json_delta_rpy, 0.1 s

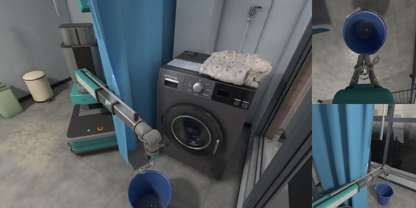R 823 383 508, 1 0 -100, 92 40 0, 1. Camera 1363 263 1292, -79 20 -57, 24 97 1

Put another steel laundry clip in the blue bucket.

{"arm": {"position": {"x": 0.0, "y": 0.0, "z": -10.6}, "grip": 0.00}}
